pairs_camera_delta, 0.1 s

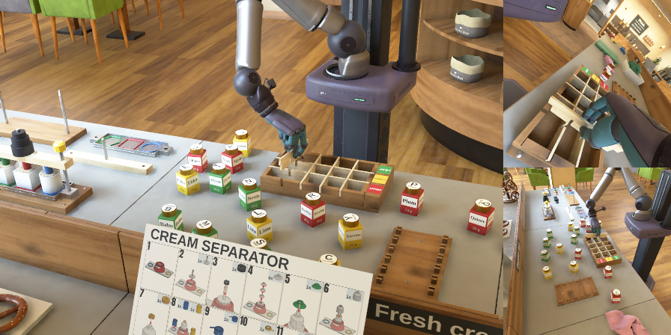R 118 -43 1715, 10 89 45, 92 10 -39, 1, tips 16 39 124, 23 56 125, 6 54 125, -10 43 56, -22 42 51. Base. Camera 881, -5 -88 -48

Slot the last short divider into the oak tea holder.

position x=-1 y=+1 z=+0 rotation rx=+2.2 ry=-1.0 rz=-3.6 grip=-1 thumb thumb_x=-2 thumb_y=+7 thumb_z=-2 index index_x=-1 index_y=-3 index_z=-1 middle middle_x=+0 middle_y=-5 middle_z=-3 ring ring_x=+0 ring_y=+0 ring_z=+0 little little_x=+0 little_y=+0 little_z=+0 | base forward=+0 left=+0 turn_left=+0.0
